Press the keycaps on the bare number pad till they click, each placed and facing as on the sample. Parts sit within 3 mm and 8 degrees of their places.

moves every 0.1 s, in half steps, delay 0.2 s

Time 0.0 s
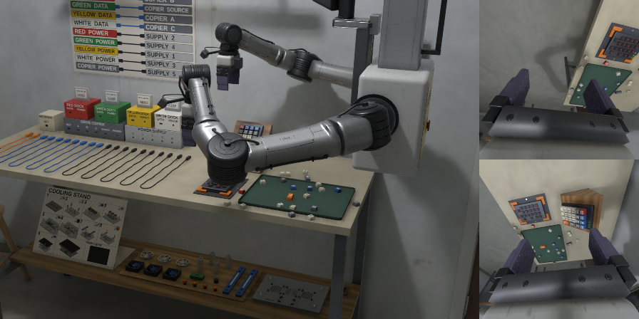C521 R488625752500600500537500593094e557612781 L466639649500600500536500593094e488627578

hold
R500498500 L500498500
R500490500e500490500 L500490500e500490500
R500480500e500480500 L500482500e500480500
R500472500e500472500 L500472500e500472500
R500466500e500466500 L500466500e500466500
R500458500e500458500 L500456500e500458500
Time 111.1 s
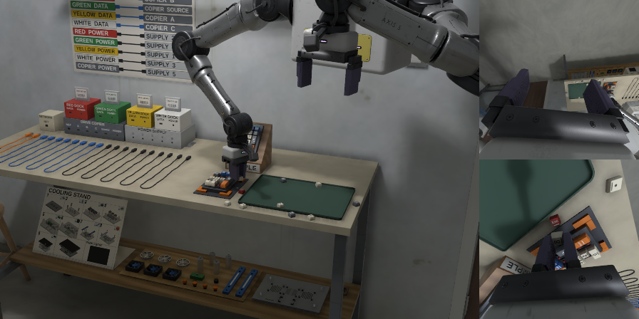C521 R494690705500600500428500430018e457588747 L537572529500600500422500563094e611560529

R449508540500458500500
R469508523500474500500
R484506514500486502500
R493504505
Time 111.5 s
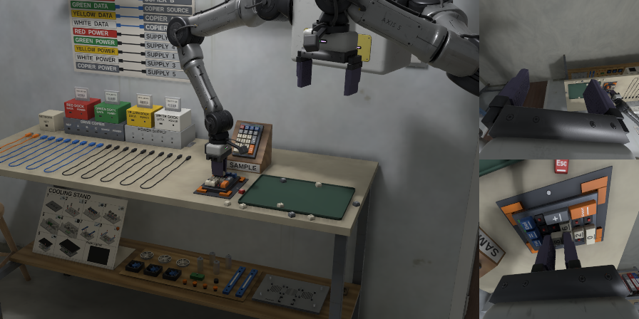C521 R480692715500600500460500408018e453577749 L537572529500600500422500563094e611560529

hold
hold
R500500500
hold
hold
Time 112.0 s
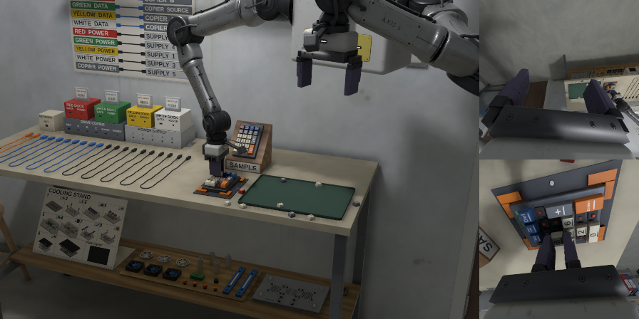C521 R479693717500600500463500407018e452576749 L537572529500600500422500563094e611560529

R500504500
R500508498
R502508498
R500504500500500498514
R500502500500500498504
hold
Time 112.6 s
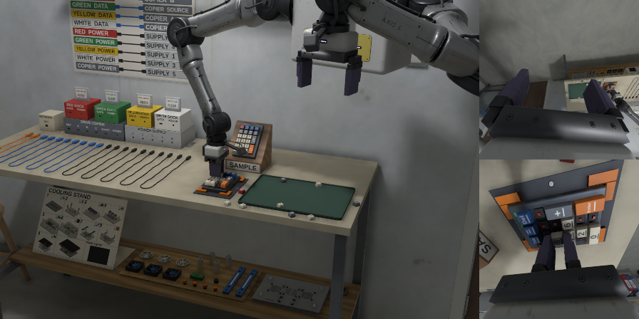C521 R479694716500600500463500407018e453577749 L537572529500600500422500563094e611560529

hold
R500500498
R496492486
R492484475
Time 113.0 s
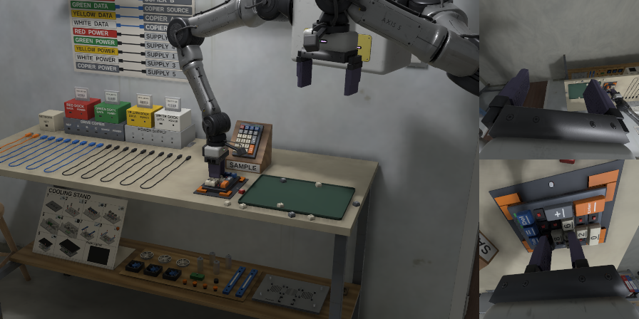C521 R479694716501600500463500407028e453577749 L537572529500600500422500563094e611560529

R493494479
R497508492
R500516500
R500514500
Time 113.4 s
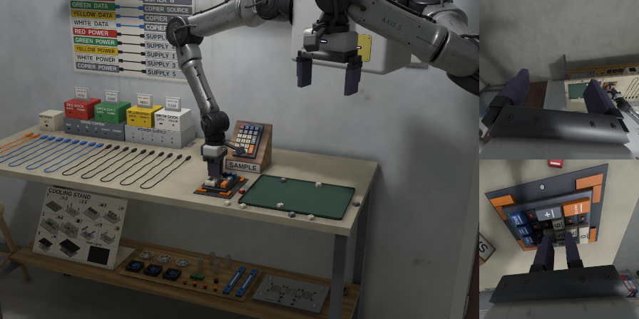C521 R478692713501600500463500407022e452577748 L537572529500600500422500563094e611560529

R500510498
hold
hold
hold
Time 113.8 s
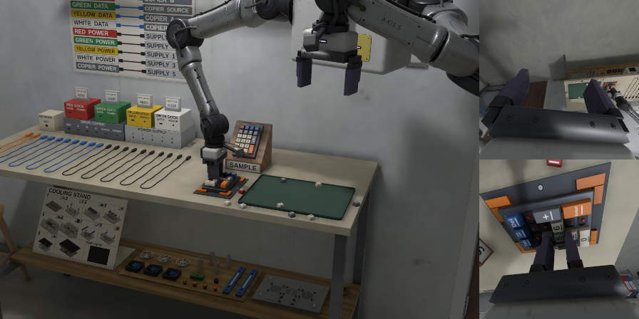C521 R477694713501600500463500407022e452578747 L537572530500600500422499563094e611560529

R502494500500500502511
R504482499500502502500
R519478503500514500500
R539482506500530500500
R572488510500550500500
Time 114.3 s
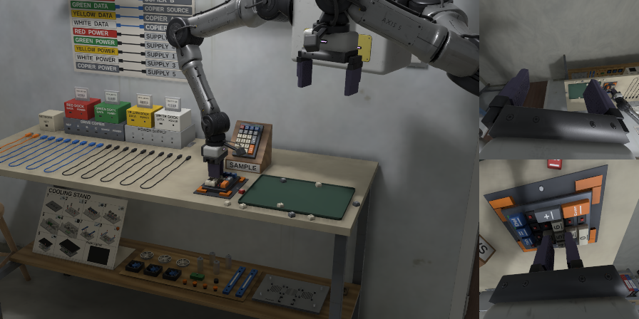C521 R478692712500600500462500408022e452577748 L537572529500600500422500563094e611560529

R595492513500568500500
R609496516500578500500
R613500516500584500500e538550515
R615500516500586500500
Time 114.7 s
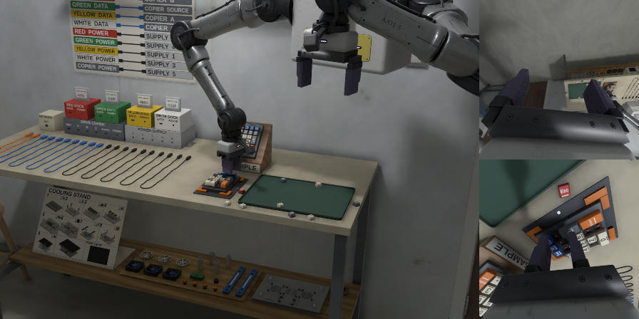C521 R494690715500600500428500430033e455580751 L537572529500600500422500563094e611560529

R613500516500584500500
R610506518500582500500
R601512516500576500500
R582520510500560500500
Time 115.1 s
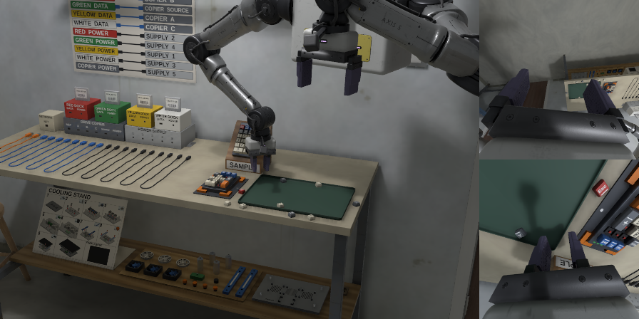C521 R519690718500600500401500486033e466591755 L537572529500600500422500563094e611560529

R560524508500542500500
R535524505500528498500
R519520503500516498500
R506512501500506500500
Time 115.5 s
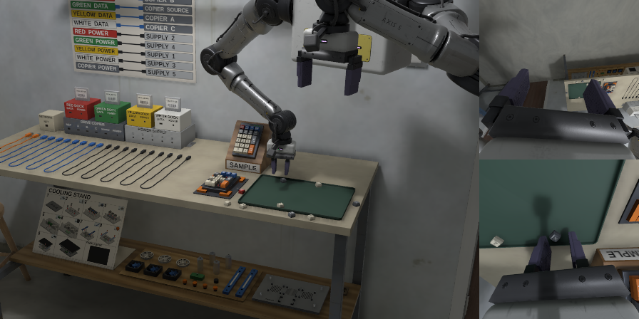C521 R535694721500600500403500526033e480600759 L537572529500600500422500563094e611560528

hold
hold
hold
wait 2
R500512500
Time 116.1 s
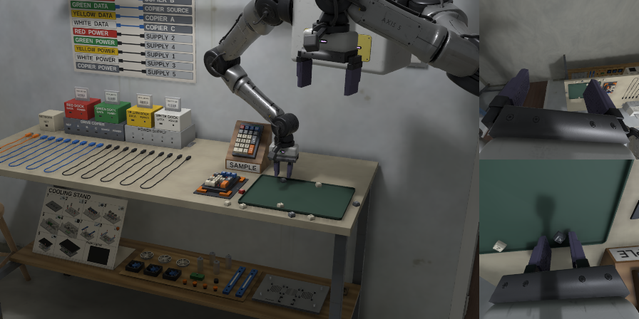C521 R536696721500600500405500530033e483602760 L537572529500600500422500563094e611560529

R500522500
R500526500
R498522500
R500514500
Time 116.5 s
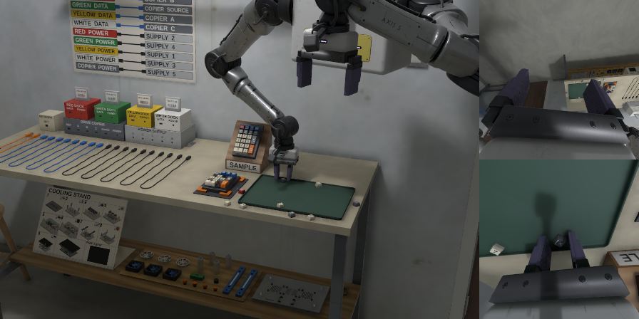C521 R537699721500600500405500530033e484603759 L537572529500600500422500563094e611560529

R500506500500500500497
hold
hold
hold
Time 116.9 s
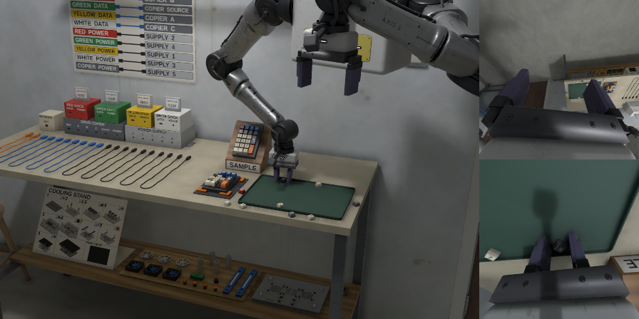C521 R537702721500600500405500530033e485605759 L537572529500600500422500563094e611560529

R500500500500500500497
hold
R500500500500500500497
hold
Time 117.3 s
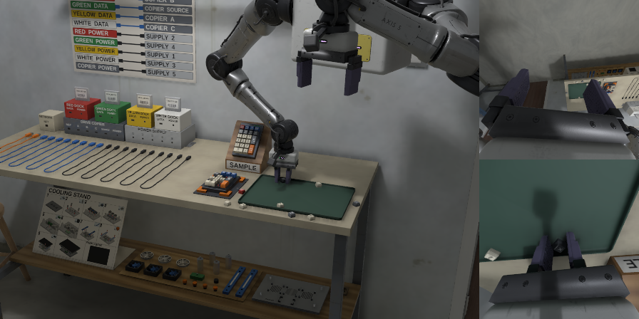C521 R536702721500600500405500530027e485605759 L537572529500600500422500563094e611560529

R500500500500500500497
hold
R500498500
R500486500
R496472501e484486500
R480462499500510500500
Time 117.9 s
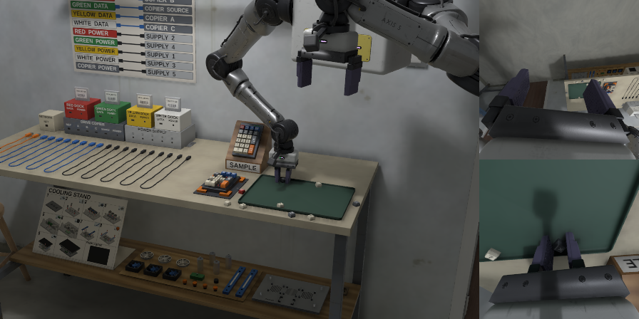C521 R536701721500600500405500530025e485605759 L537572529500600500422500563094e611560529

R455458496500522500500
R424462495500536500500
R398472495500548500500
R382486493500556500500
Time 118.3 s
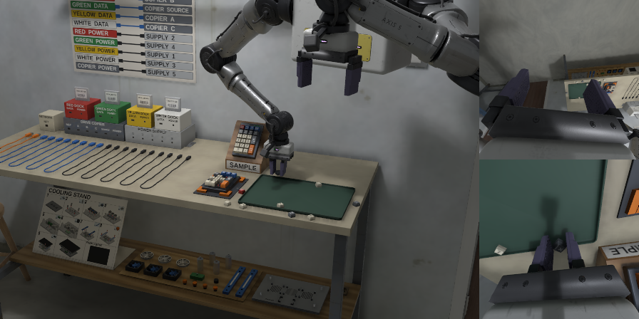C521 R530693720500600500409500541025e479599760 L537572529500600500422500563094e611560529

R378496491500560500500
R383502491500558500500
R392504491500552500500
R412506495500542500500
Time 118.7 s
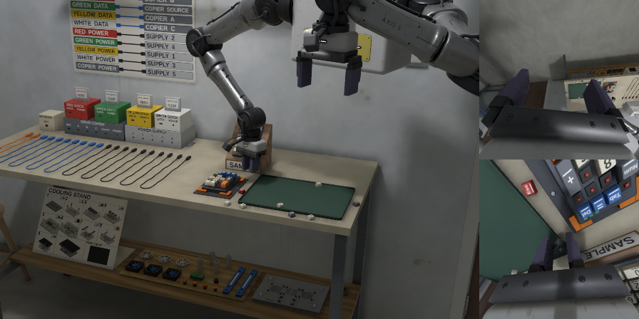C521 R505690719500600500433500575025e468586760 L537572529500600500422500563094e611560529

R437508497500532500500
R461508498500520500500
R478508499500510502500
hold
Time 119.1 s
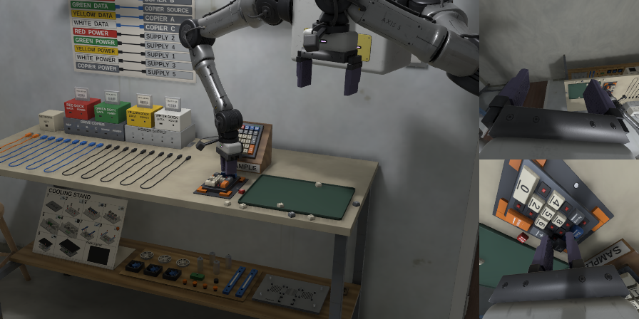C521 R488692718500600500458500591025e462580758 L537572529500600500422500563094e611560529

R500502500
hold
hold
hold
R500504500
